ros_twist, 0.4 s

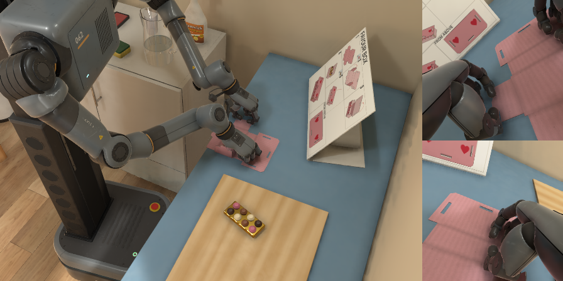R 532 115 0, 5 25 -97, 95 -32 -4, 3, tips 17 33 107, 25 60 109, 6 44 75, -13 40 66. L 496 269 -1, 3 0 -100, -100 3 -3, 8, tips 17 -28 107, 25 -61 109, 6 -44 73, -13 -40 65. Base. Camera 658 -809 1136, -17 63 -76, 96 26 0

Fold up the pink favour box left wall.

right_twist: {linear: {x: 0.000, y: 0.000, z: 0.000}, angular: {x: 0.00, y: 0.00, z: 0.00}}
right_gripper: {position: 0.008}
right_thumb: {thumb_x: 0.002, thumb_y: -0.003, thumb_z: 0.001}
right_index: {index_x: 0.000, index_y: 0.000, index_z: 0.000}
right_middle: {middle_x: 0.000, middle_y: 0.000, middle_z: 0.000}
right_ring: {ring_x: 0.000, ring_y: 0.000, ring_z: 0.000}
left_twist: {linear: {x: -0.006, y: -0.006, z: 0.037}, angular: {x: 0.00, y: 0.00, z: 0.00}}
left_gripper: {position: 0.004}
left_thumb: {thumb_x: -0.002, thumb_y: 0.003, thumb_z: 0.001}
left_index: {index_x: 0.000, index_y: -0.001, index_z: 0.001}
left_middle: {middle_x: 0.000, middle_y: 0.000, middle_z: -0.007}
left_ring: {ring_x: 0.000, ring_y: 0.000, ring_z: -0.007}
cmd_vel: {linear: {x: 0.000, y: 0.000}, angular: {z: 0.000}}
